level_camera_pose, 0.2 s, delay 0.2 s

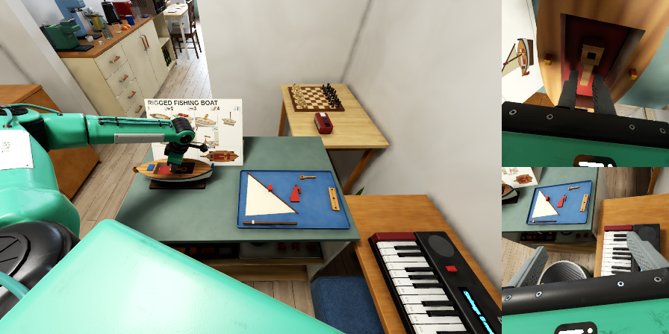R 531 249 53, -30 66 69, 95 18 25, 110. L -319 599 536, -40 92 1, 0 1 -100, 21. Base. Head 23 48. Camera 685, 0 74 67, 100 0 0
R633562263470566569595518525110 L420650384460592501500501400021 B500500500 E500500

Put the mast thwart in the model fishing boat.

L420647384460592501500501400021
